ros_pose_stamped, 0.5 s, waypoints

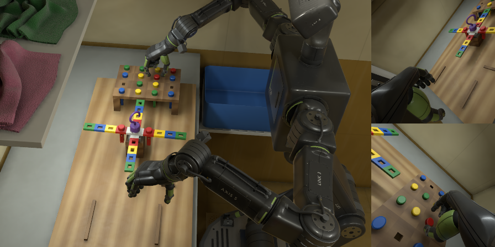R 478 -305 118, 0 0 -100, 100 8 0, 22, tips 15 21 124, 15 73 126, 6 43 74, -10 40 66, -21 39 60. L 436 354 231, 0 2 -100, -90 44 1, 66, tips 15 -6 124, 21 -87 125, 4 -87 125, -13 -87 121, -27 -87 110. Base. Camera 388 1103 1161, -2 -74 -67, -100 -3 6
right_pose: {position: {x: 0.4784, y: -0.3048, z: 0.1175}, orientation: {x: -0.678, y: -0.735, z: -0.003, w: 0.000}}
right_gripper: {position: 0.0217}
right_thumb: {thumb_x: 0.0152, thumb_y: 0.0214, thumb_z: 0.1242}
right_index: {index_x: 0.0153, index_y: 0.0727, index_z: 0.1255}
right_middle: {middle_x: 0.0062, middle_y: 0.0434, middle_z: 0.0739}
right_ring: {ring_x: -0.0097, ring_y: 0.0399, ring_z: 0.0663}
right_little: {little_x: -0.0210, little_y: 0.0388, little_z: 0.0598}
left_pose: {position: {x: 0.4365, y: 0.3538, z: 0.2309}, orientation: {x: -0.531, y: 0.847, z: 0.007, w: 0.005}}
left_gripper: {position: 0.0658}
left_thumb: {thumb_x: 0.0146, thumb_y: -0.0065, thumb_z: 0.1240}
left_index: {index_x: 0.0214, index_y: -0.0872, index_z: 0.1252}
left_middle: {middle_x: 0.0038, middle_y: -0.0874, middle_z: 0.1249}
left_ring: {ring_x: -0.0129, ring_y: -0.0867, ring_z: 0.1215}
left_little: {little_x: -0.0269, little_y: -0.0870, little_z: 0.1098}
base: {forward: 0.0000, left: 0.0000, turn_left: 0.000}

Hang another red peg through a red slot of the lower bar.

right_pose: {position: {x: 0.4776, y: -0.3150, z: 0.1085}, orientation: {x: -0.704, y: -0.710, z: -0.003, w: 0.000}}
right_gripper: {position: 0.0218}
right_thumb: {thumb_x: 0.0153, thumb_y: 0.0206, thumb_z: 0.1242}
right_index: {index_x: 0.0153, index_y: 0.0731, index_z: 0.1255}
right_middle: {middle_x: 0.0061, middle_y: 0.0436, middle_z: 0.0742}
right_ring: {ring_x: -0.0098, ring_y: 0.0398, ring_z: 0.0663}
right_little: {little_x: -0.0213, little_y: 0.0393, little_z: 0.0594}
left_pose: {position: {x: 0.4368, y: 0.3543, z: 0.2308}, orientation: {x: -0.529, y: 0.848, z: 0.004, w: 0.006}}
left_gripper: {position: 0.0660}
left_thumb: {thumb_x: 0.0152, thumb_y: -0.0060, thumb_z: 0.1246}
left_index: {index_x: 0.0214, index_y: -0.0871, index_z: 0.1252}
left_middle: {middle_x: 0.0038, middle_y: -0.0873, middle_z: 0.1250}
left_ring: {ring_x: -0.0129, ring_y: -0.0869, ring_z: 0.1215}
left_little: {little_x: -0.0272, little_y: -0.0897, little_z: 0.1088}
base: {forward: 0.0001, left: 0.0001, turn_left: 0.000}
